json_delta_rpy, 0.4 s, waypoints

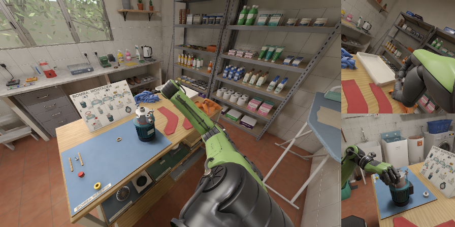R 546 -545 318, 28 -39 -88, 46 -75 48, 2, tips 18 34 106, 19 58 108, 7 45 63, -10 42 56. Base. Head -47 38. Camera 110 -63 673, 54 -57 -62, -73 -69 0

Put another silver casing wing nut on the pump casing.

{"arm": {"position": {"x": 16.4, "y": 80.3, "z": -31.6}, "rotation": {"roll": 6.9, "pitch": 2.1, "yaw": 6.5}, "grip": 0.00, "thumb": {"thumb_x": 1.0, "thumb_y": 4.0, "thumb_z": -1.0}, "index": {"index_x": 1.0, "index_y": -7.0, "index_z": -4.0}, "middle": {"middle_x": 0.0, "middle_y": 0.0, "middle_z": -0.1}, "ring": {"ring_x": 0.0, "ring_y": 1.0, "ring_z": -1.0}}, "head": {"pan": 0.2, "tilt": 0.0}}
